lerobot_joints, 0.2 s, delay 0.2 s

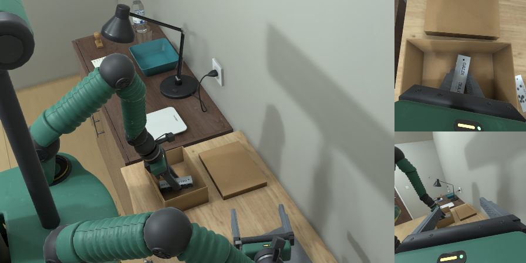R joints 45 52 14 94 66 89 37, 526 -223 1143, 30 95 -7, 95 -30 -1, 110. L joints -13 46 -22 135 138 30 32, 440 221 878, 38 -7 -92, -20 -98 0, 34. Torso joints 726. Camera 115 -1024 2193, 24 72 -65, 93 -37 -7
{"right_j1.pos": 45.4, "right_j2.pos": 51.8, "right_j3.pos": 13.8, "right_j4.pos": 93.7, "right_j5.pos": 65.8, "right_j6.pos": 89.4, "right_j7.pos": 36.9, "right_grip.pos": 100, "left_j1.pos": -13.1, "left_j2.pos": 46.3, "left_j3.pos": -22.3, "left_j4.pos": 135.4, "left_j5.pos": 137.7, "left_j6.pos": 30.4, "left_j7.pos": 31.6, "left_grip.pos": 31, "t1.pos": 726.4}

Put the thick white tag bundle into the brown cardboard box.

{"right_j1.pos": 42.5, "right_j2.pos": 49.9, "right_j3.pos": 12.5, "right_j4.pos": 98.7, "right_j5.pos": 70.9, "right_j6.pos": 77.9, "right_j7.pos": 38.7, "right_grip.pos": 59, "left_j1.pos": -13.1, "left_j2.pos": 46.6, "left_j3.pos": -22.3, "left_j4.pos": 135.3, "left_j5.pos": 137.8, "left_j6.pos": 30.4, "left_j7.pos": 31.5, "left_grip.pos": 47, "t1.pos": 726.5}
